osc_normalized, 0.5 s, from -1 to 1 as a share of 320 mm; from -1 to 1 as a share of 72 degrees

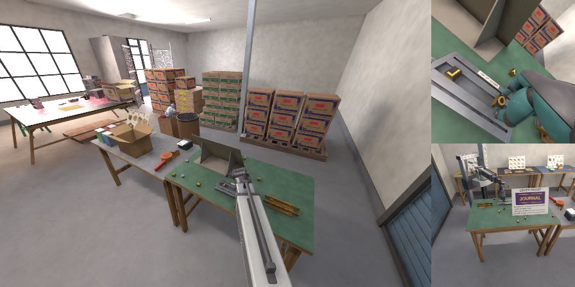R 633 -190 45, -6 7 -100, 68 -72 -10, 5, tips 16 28 122, 16 63 122, 7 33 70, -8 29 64, -17 31 56. Base. Camera 41 146 786, 83 -23 -51, -27 -96 0

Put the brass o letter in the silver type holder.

[0.009, -0.002, -0.031, 0.000, 0.000, 0.000, 1.00, 0.000, 0.000, 0.000, 0.000, 0.000, 0.000, 0.000, 0.000, 0.000, 0.000, 0.000, 0.000, 0.000, 0.000, 0.000, 0.000, 0.000, 0.000]
